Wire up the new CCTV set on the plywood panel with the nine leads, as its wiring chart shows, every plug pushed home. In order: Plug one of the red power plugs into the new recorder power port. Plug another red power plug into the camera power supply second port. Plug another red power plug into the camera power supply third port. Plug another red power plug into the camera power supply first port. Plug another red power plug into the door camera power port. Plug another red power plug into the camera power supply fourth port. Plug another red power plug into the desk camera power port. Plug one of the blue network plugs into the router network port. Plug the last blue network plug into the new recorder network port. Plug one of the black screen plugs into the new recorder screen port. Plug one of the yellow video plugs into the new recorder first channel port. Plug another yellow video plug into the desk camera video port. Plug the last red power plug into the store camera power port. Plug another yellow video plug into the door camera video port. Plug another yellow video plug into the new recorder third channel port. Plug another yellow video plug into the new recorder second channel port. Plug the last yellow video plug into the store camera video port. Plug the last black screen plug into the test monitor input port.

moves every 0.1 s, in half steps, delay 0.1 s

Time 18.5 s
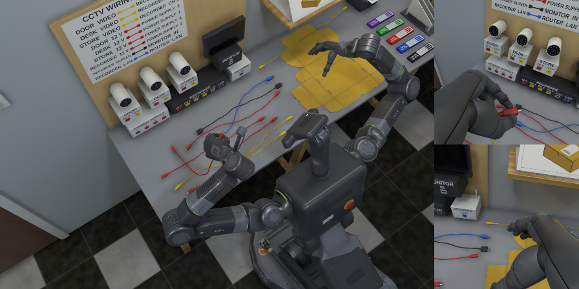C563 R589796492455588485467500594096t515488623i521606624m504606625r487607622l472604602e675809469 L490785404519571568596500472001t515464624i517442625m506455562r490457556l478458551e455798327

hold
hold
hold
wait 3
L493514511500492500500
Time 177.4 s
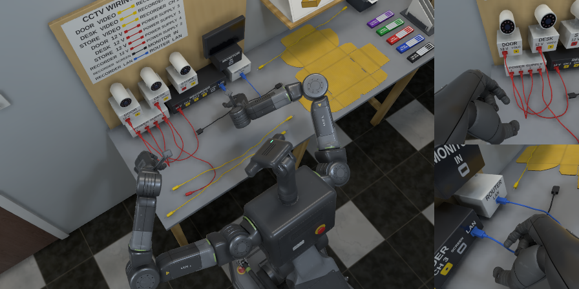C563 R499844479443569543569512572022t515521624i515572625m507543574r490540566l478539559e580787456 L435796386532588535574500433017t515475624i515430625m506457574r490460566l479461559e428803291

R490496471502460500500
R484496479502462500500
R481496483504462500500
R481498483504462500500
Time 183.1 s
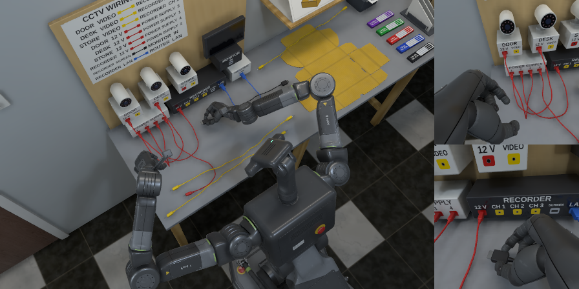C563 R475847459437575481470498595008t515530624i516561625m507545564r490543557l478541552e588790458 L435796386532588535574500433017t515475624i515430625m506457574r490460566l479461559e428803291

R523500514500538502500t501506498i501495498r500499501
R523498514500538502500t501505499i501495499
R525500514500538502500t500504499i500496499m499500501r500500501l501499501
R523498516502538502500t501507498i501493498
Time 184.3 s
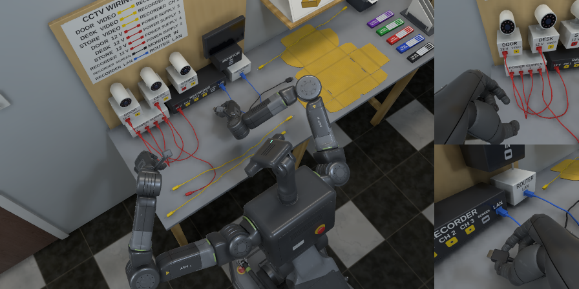C563 R489847471442572537551497586007t516531624i515562625m506544563r490543556l478541551e573787454 L435796386532588535574500433017t515475624i515430625m506457574r490460566l479461559e428803291

R521498516500538502500i501495499m500500503r500499502l501499502
R522498518502540502500m500500503r500500502l501499502
R514502523502538502500r500500502
R505506532500534502500m500500502l500500501
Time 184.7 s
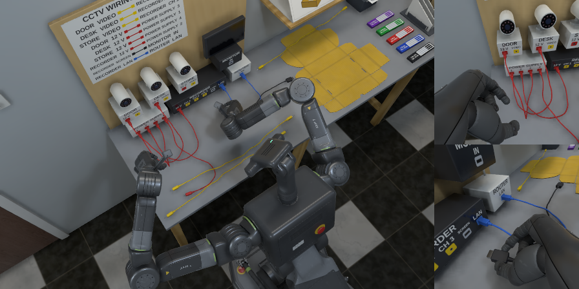C563 R494847475453571552573497569007t516531624i516562626m506544566r490542559l479540553e567789453 L435796386532588535574500433017t515475624i515430625m506457574r490460566l479461559e428803291

R488510547500522500500
R474514554
R472510550
R477502540
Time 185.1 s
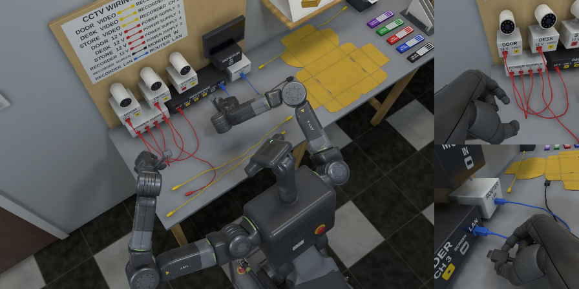C563 R492849484463571559583497555007t516531624i516562626m506544568r490542560l478540554e561793452 L435796386532588535574500433017t515475624i515430625m506457574r490460566l479461559e428803291

R488496521
R496496506
hold
hold
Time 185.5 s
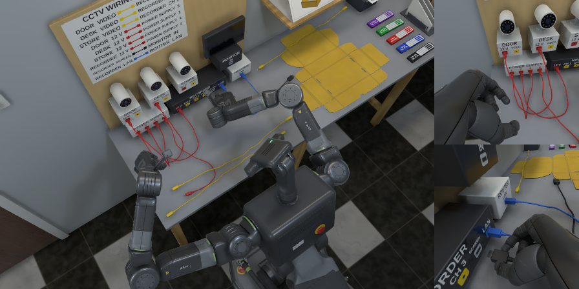C563 R488850490462571559583497556007t516531624i516562626m506544568r490542560l478540554e559795452 L435796386532588535574500433017t515475624i515430625m506457574r490460566l479461559e428803291

R502500500500500502500
Rt501504499i500496498
R500498504500502502500
R495496514498504502500
R493496519498506504500t501505499i501495499
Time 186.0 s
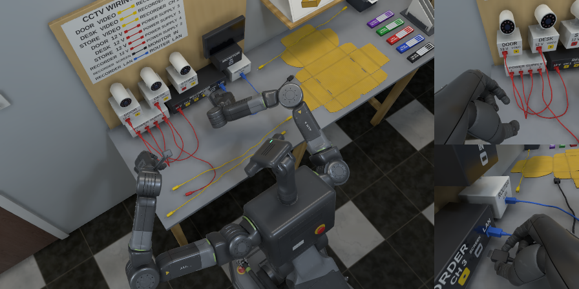C563 R488850490462571560583498555008t516531624i515562625m506544568r490542560l478540554e559795452 L435796386532588535574500433017t515475624i515430625m506457574r490460566l479461559e428803291

R493496517t501508498i501492498m500500499r500500499
R495496510t500509498i501490498m500500497r500500498l500501498
R497496508i501491498r500501497
R497498508i501492498m500500497l500501498
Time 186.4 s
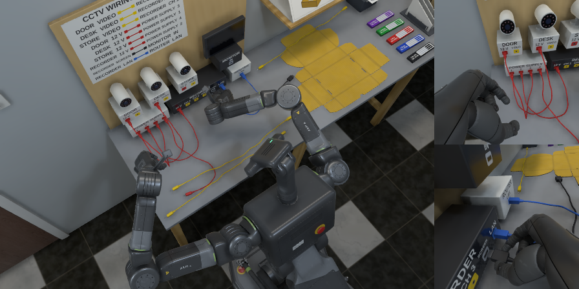C563 R486850493462571560585500553007t516531624i515561625m507544567r490542559l478541554e557797451 L435796386532588535574500433017t515475624i515430625m506457574r490460566l479461559e428803291

R499498508t501507498i501494498
R498498506t502505499i501496499l501500500
Rm500500501r500499501l501499501
Rm500500502
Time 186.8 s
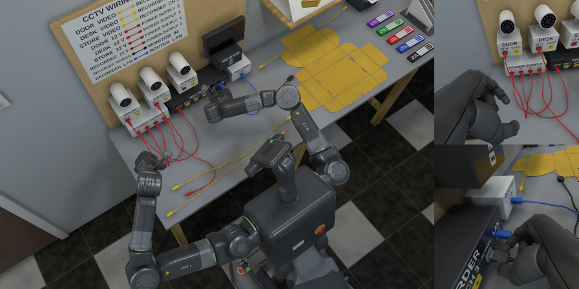C563 R485849495462570560585500553007t515531624i515562626m507544564r490543557l478542552e556797451 L435796386532588535574500433017t515475624i515430625m506457574r490460566l479461559e428803291

Rt501504499r500499502l500499501
Rm500500502l500500501
Rt501505499
R502494502t501504499
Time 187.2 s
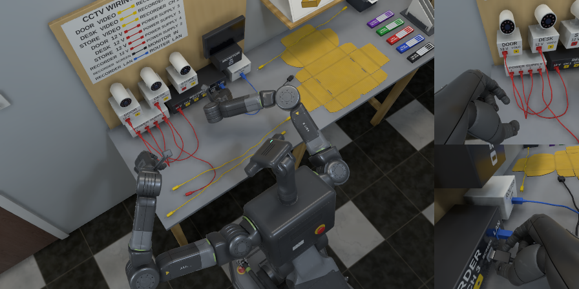C563 R485850495462570560585500553007t516531624i516562626m507544566r490541559l478540553e556797451 L435796386532588535574500433017t515475624i515430625m506457574r490460566l479461559e428803291

R502492502t501506498i500494498m500500501r500500501l501500501
R500492504496506504500t502512496i501488496
R498496506495512508500t503520493i503480492m500500499r500500499l501500500
R494498506495514510500t505527489i505474488m500500498r500501498l500501498
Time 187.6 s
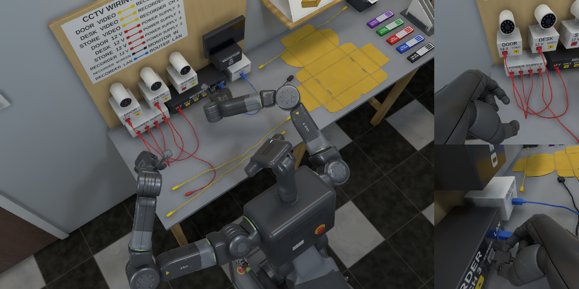C563 R485849495463571560585501552007t515531624i515561625m507544567r490541560l479541554e556797451 L435796386532588535574500433017t515475624i515430625m506457574r490460566l479461559e428803291

R493498509495514510500t506530488i506471487m500500497r500501497
R493498511493514511500l500500498
R493500513495514510500m500501498r499501498l500500498
R493500515496510506500
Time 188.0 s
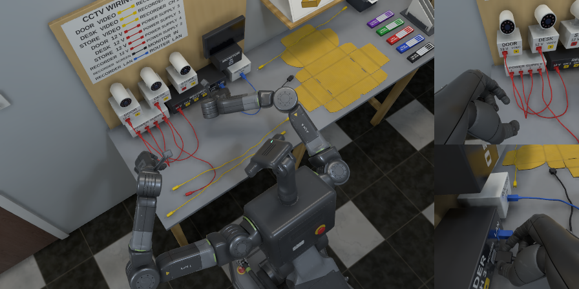C563 R484848496464571560590509543005t513533624i515561625m507544564r490542557l479541552e554799450 L435796386532588535574500433017t515475624i515430625m506457574r490460566l479461559e428803291

R491502517498506504500
hold
Rt511528488i506471487m500500499
hold
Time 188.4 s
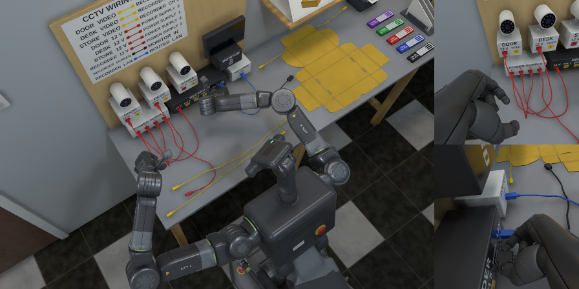C563 R483848497465571561592513538005t511533623i515562625m507545563r490543556l478541551e551800449 L435796386532588535574500433017t515475624i515430625m506457574r490460566l479461559e428803291

hold
R500500504
R504500500500500502500t509521492i504478491
R504500500t503507498i501492498
Rt499500500i500501500
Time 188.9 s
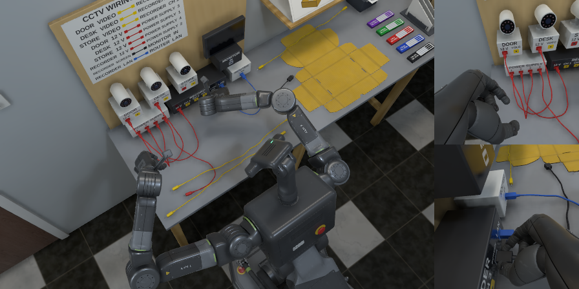C563 R483848497465571561592513538005t512533623i515562625m507545562r490543556l478541551e552800449 L435796386532588535574500433017t515475624i515430625m506457574r490460566l479461559e428803291

R502498500t499499500
Rt500499500i500502500
Rt501498500i500502500
Rt501495500i500505500m500500502r500499501l500499501
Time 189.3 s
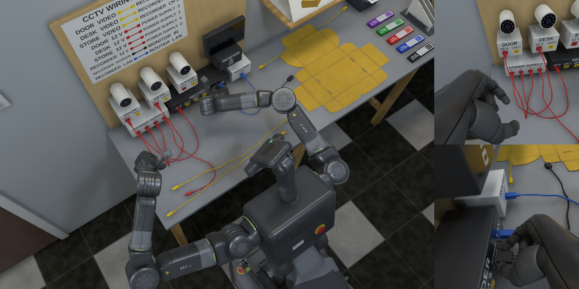C563 R483848497464571561592513538009t511531624i515564626m507545562r490543556l478541551e552799450 L435796386532588535574500433017t515475624i515430625m506457574r490460566l479461559e428803291

Rt502492500i500507500r500500503l501498503
Rt502493501m500498507r500498506l501498505
Rt502496501m499498508r500499503l500499503
Rm499499507r500497504l500500502
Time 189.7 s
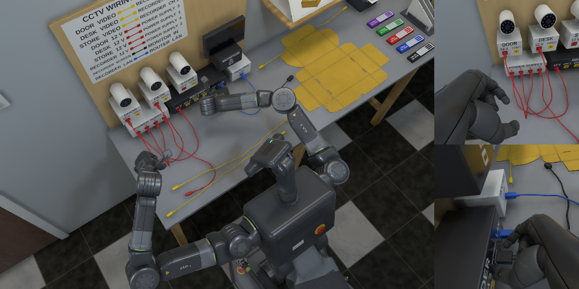C563 R483848497465571561592513538019t513523624i515571626m507543568r490541561l479539555e552799450 L435796386532588535574500433017t515475624i515430625m506457574r490460566l479461559e428803291

Rt502499500m500500505r500498503l500500502
Rm500500502
Rt503499500i500499500m500501502r500500502l501500502
Rl501500502
Rr500501501
Rr500501501l500500502
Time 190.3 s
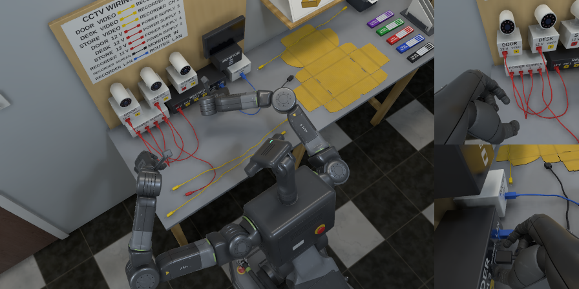C563 R483848497464571561592513538020t514523624i515571626m506544574r490540565l479539558e552799450 L435796386532588535574500433017t515475624i515430625m506457574r490460566l479461559e428803291

R502498500t503498501l500500501
R509492491t502500500i500498499
R518482474t502508499i501490498m500500499r500500499l500500499
R532474453t501519495i502481495m500500497r500500497l501500497
R545474436t502527491i504474491
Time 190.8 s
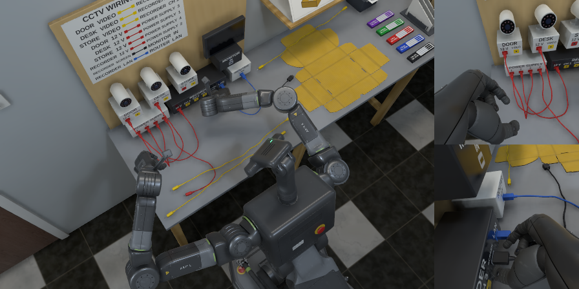C563 R485847495464571561592513538017t516524624i516568625m506544574r490540566l478539559e554798450 L435796386532588535574500433017t515475624i515430625m506457574r490460566l479461559e428803291

R552480424t499494501i499507502m500500501r500500501l500500501
R556490417i497516505l500500502e530462500
R556498419e523454490 Le500498502
R556498419r500500501l500500501e519450484
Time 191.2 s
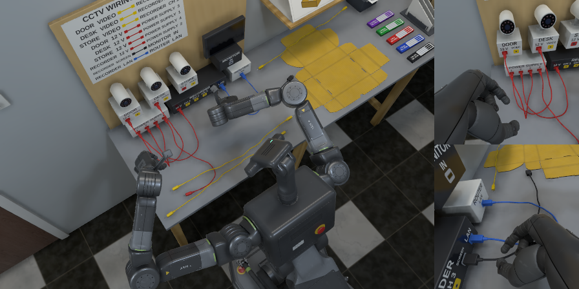C563 R494843480464570561591514538008t516531623i516563625m506544573r490540565l478539559e562791451 L435796386532588535574500433017t515475624i515430625m506457574r490460566l479461559e428803291

R552500426e515458485
R545498436e509464483
R538500447e502466480
R529500458e500468480
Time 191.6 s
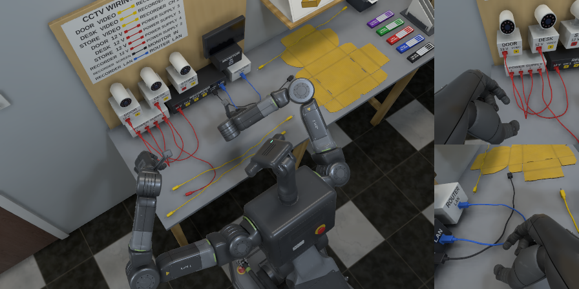C563 R504843464464570561591514538016t515525624i515568625m506544574r490540566l478539559e565782448 L435796386532588535574500433017t515475624i515430625m506457574r490460566l479461559e428803291

R522498470
hold
hold
hold
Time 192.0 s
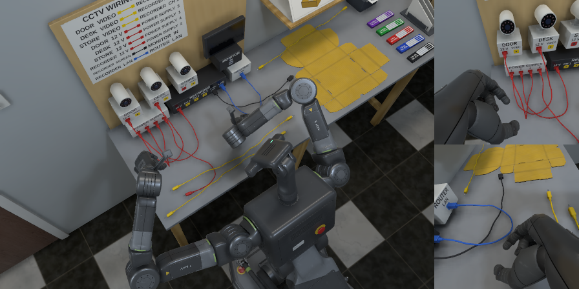C563 R509843458464571561592513538016t515525624i515568625m506544574r490540566l478539559e566777446 L435796386532588535574500433017t515475624i515430625m506457574r490460566l479461559e428803291

B500497501
B499488503
B499475506
B499463509
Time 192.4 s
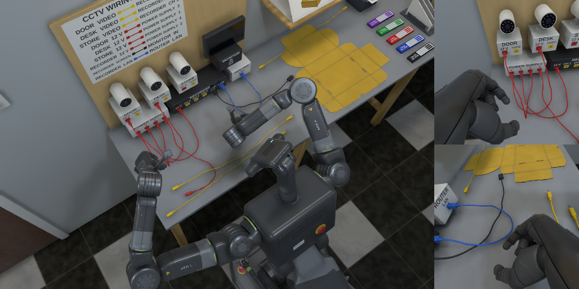C563 R509843459465571561592513538016t515525624i515568625m506544574r490540566l478539559e567777447 L436796386532588536575500433017t515475624i515430625m506457574r490460566l479461559e430803292

B499452512
B498444514
B498440515
B498438515
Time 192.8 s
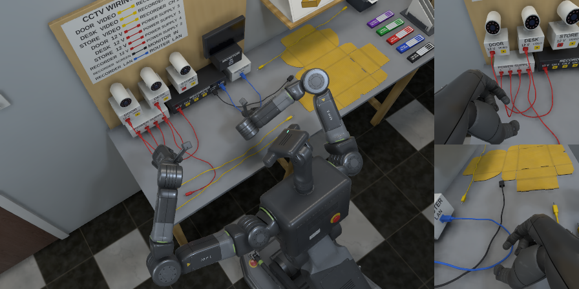C563 R522843468462571560590513541016t515525624i515568625m506544574r490540566l478539559e580777458 L452796393530588536577500436017t515475624i515430625m506457574r490460566l479461559e448802298

B498438515
B498441515
B498448513
B498457511
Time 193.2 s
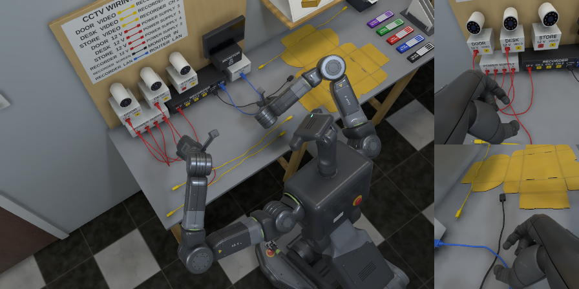C563 R539843481459571558588514545016t515525624i515568625m506544574r490540566l478539559e597777473 L472796402528588538580500440017t515475624i515430625m506457574r490460566l479461559e472803307

B499468508
B500480505
R498498496
hold
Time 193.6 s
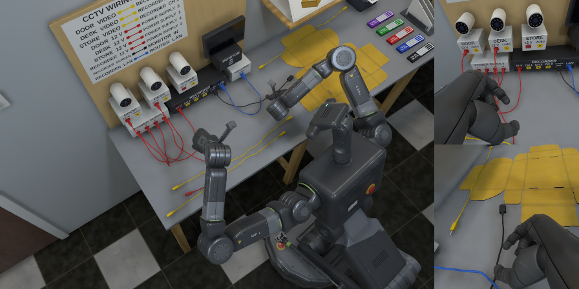C563 R548843488458571557587514548016t515525624i515568625m506544574r490540566l478539559e605777482 L483796408527588538581500442017t515475624i515430625m506457574r490460566l479461559e485803313

hold
hold
hold
hold
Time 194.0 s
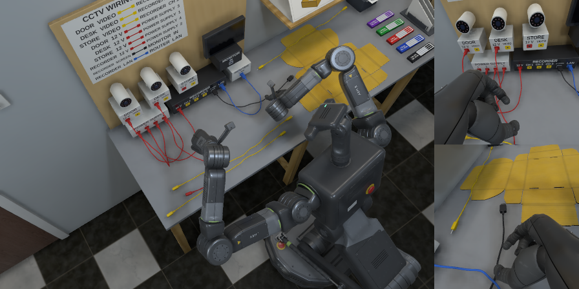C563 R547843487458571557587513548016t515525624i515568625m506544574r490540566l478539559e605777482 L482796407528588539581500442017t515475624i515430625m506457574r490460566l479461559e485803313

hold
hold
R502498500500498500500
R506498506500492500500
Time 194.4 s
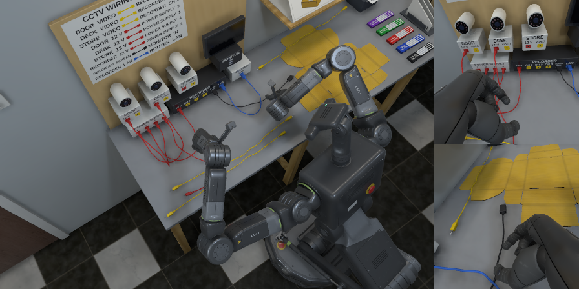C563 R547843488458571557587513548016t515525624i515568625m506544574r490540566l478539559e605777482 L482796408528588539581500442017t515475624i515430625m506457574r490460566l479461559e485803313

R511498513502484500500e524486504
R514498523502474500500e541482509
R514498525502468500500
R516498529504464500500
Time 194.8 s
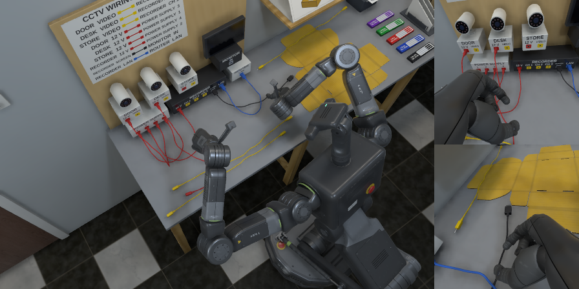C563 R548843490452571552581513557016t515525624i515568625m506544574r490540566l478539559e610775483 L482796408528588539581500442017t515475624i515430625m506457574r490460566l479461559e485803313

R516498529504462502500
R516496529502464502500
R516496527502464500500
R516498529504464500500e578522528
